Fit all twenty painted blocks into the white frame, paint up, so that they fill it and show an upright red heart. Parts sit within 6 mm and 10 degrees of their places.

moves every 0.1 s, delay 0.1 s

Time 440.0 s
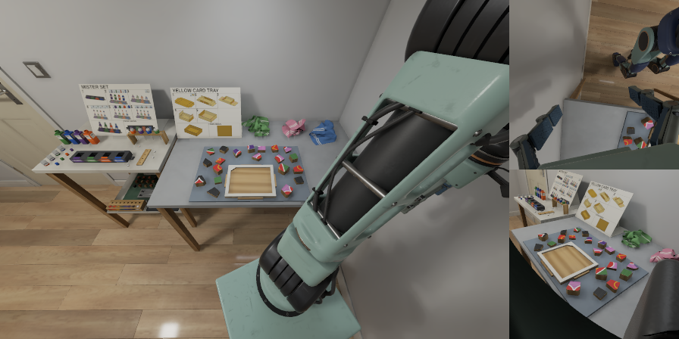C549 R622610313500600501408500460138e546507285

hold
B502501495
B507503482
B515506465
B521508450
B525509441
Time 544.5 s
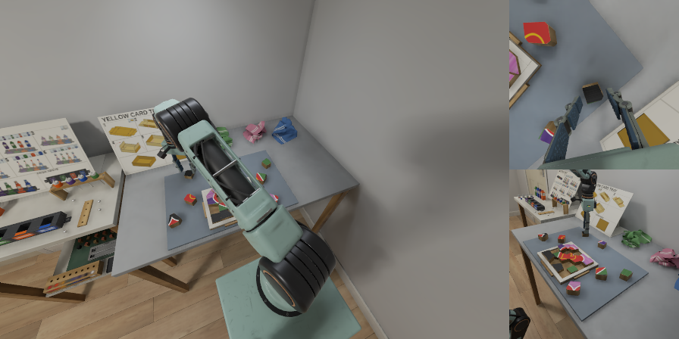C549 R416662391499600499401499515057e464556328

hold
hold
hold
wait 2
R501506501500501500500
R501511501
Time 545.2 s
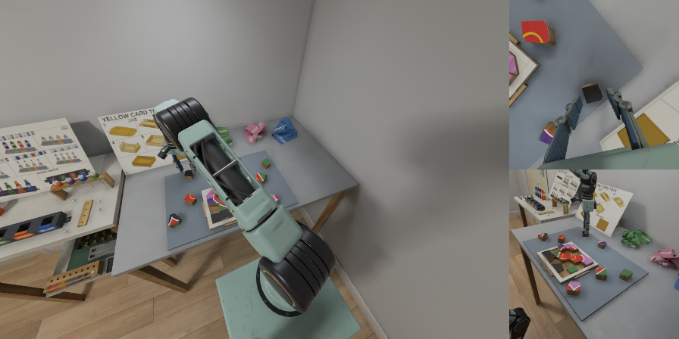C549 R416662391499600499401499515057e465556328

R501511501
R500507500
hold
hold
hold
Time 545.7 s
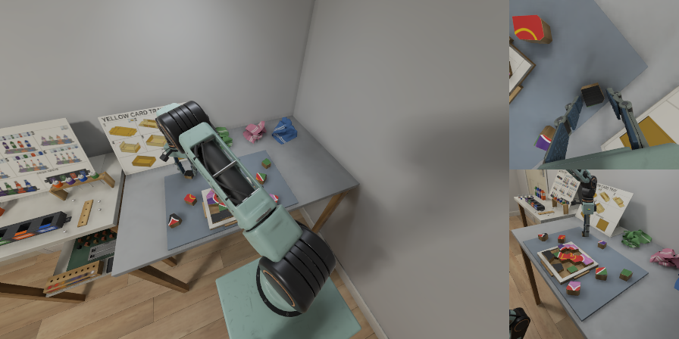C549 R417666391499600499401499516057e464558329

R500500500500500500460
R500500500500500500460
R500500500500500500460
R500500500500500500460
R500500500500500500490
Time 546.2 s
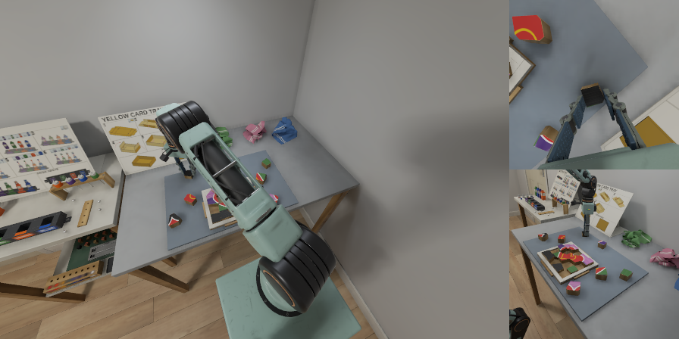C549 R417666391499600499401499516042e464558329

R500500500500500499490
R503497499500500500490
R509491495500499500500
R522484489500496500500
R537479480500493500500
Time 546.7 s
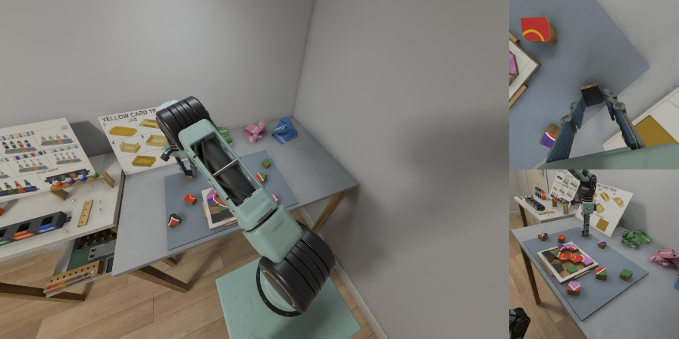C549 R419664390499600499401499515041e465555328

R549480474500492500500
R553487470499491500500
R554494470498491499500e532464489
R554498470499491499500e531469490
R554499470499490499500
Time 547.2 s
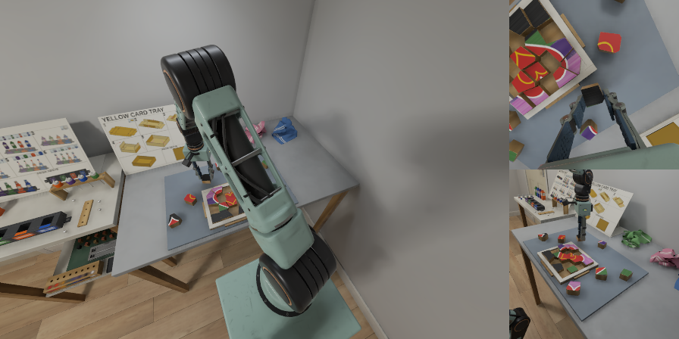C549 R446657375498600500400498498041e480531320

R553500469499490499500
R554500469499490499500
R554500469499491499500
R554500470499491499500
R554501470499490499500
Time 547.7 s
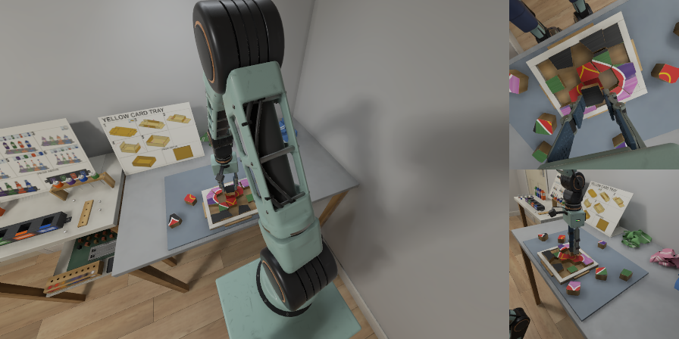C549 R476657358499600501402499479041e497518312

R550502472499491500500
R544503475499492500500
R532504481499494499500
R518505489
R507505496500499499500
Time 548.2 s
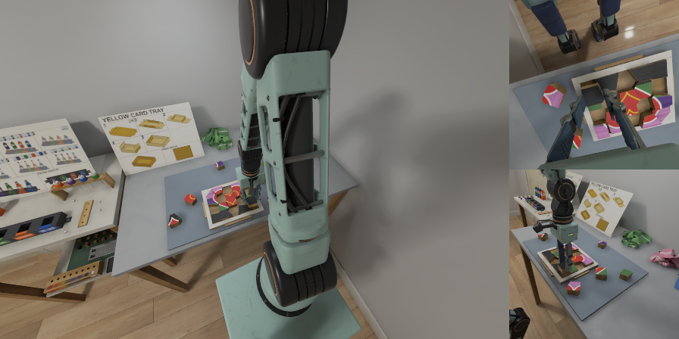C549 R498659345499600500406499466041e510512307

R502504499
R500503500
hold
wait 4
R501501500
R502502500
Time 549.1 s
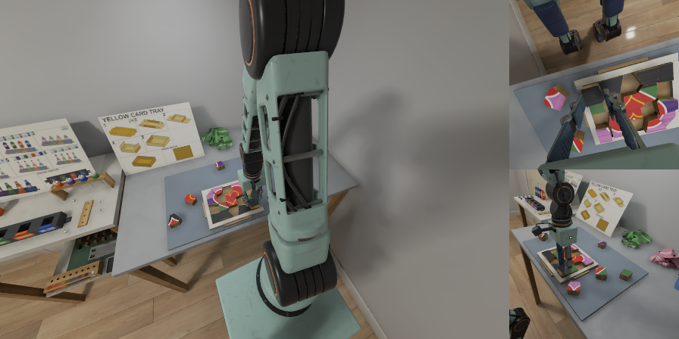C549 R499661345499600500406499465041e510512308

R501503500
R500504500
R498504501
R497504501
R499505501
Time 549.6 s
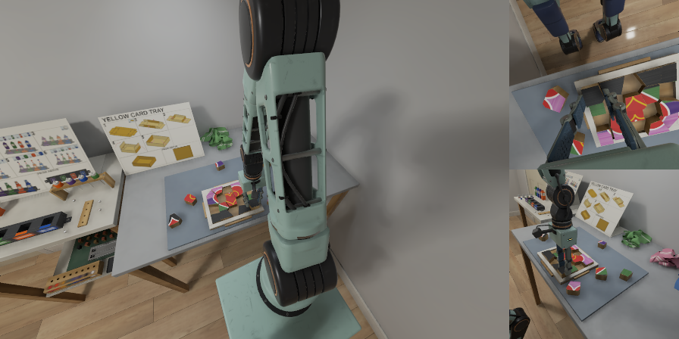C549 R499662345499600500406499465041e510513310

R502506500
R502505499
R501503499
hold
hold
